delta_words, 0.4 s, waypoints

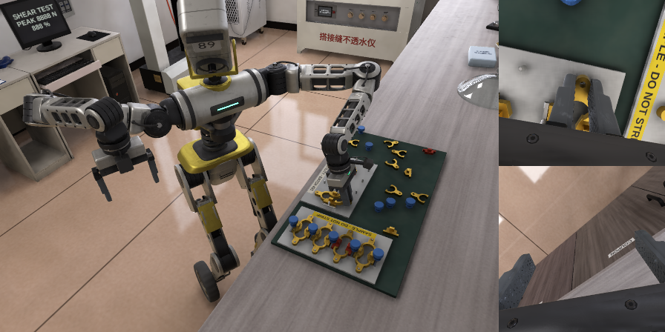R -341 584 669, 0 100 0, 87 0 49, 110. L 247 837 829, 24 96 -15, -54 0 -84, 15. Base. Camera 881, -5 63 78, 100 8 0

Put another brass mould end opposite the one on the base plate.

R right 0 L right 2 down 10 near 1 tipaway 4 tipleft 6 close 15 B500500500
